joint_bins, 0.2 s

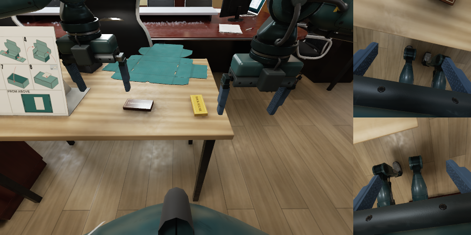R joints 111 46 -89 114 -70 98 -110, 383 -164 164, 0 0 -100, 0 -100 0, 110. L joints 115 42 -97 96 109 -97 54, 462 191 175, 0 0 -100, 0 -100 0, 110. Torso joints 265. Base. Head 0 44. Camera 111 0 397, 72 0 -69, 0 -100 0

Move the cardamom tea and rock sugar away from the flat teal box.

127 128 128 126 127 128 127 255 127 127 128 126 128 128 127 255 128 144 127 128 128 128
